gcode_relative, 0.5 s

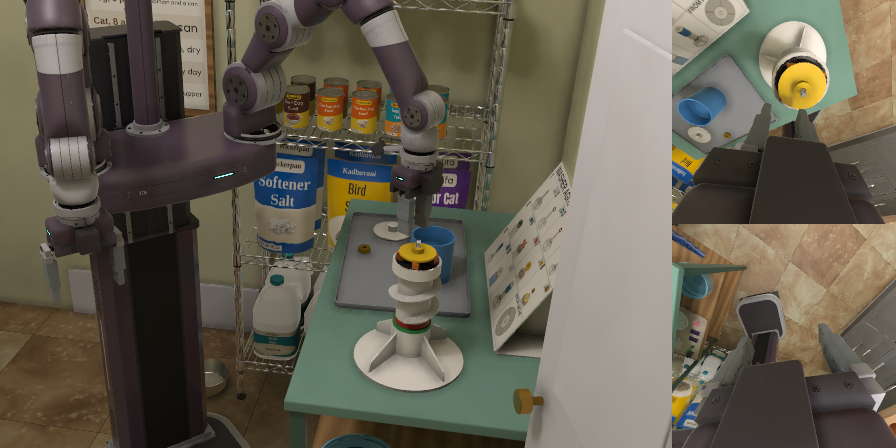R 320 -262 273, 0 0 -100, 0 -100 0, 94. L 436 325 284, 1 0 -100, 17 -99 0, 36. Base. Camera 1468 -554 968, -74 50 -46, 55 84 3

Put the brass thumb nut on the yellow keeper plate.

T1 G91 G1 X0.0 Y0.2 Z0.1
T2 G91 G1 X-101.5 Y45.5 Z-35.8 A-0.4 B0.1 C-1.6 S41.3
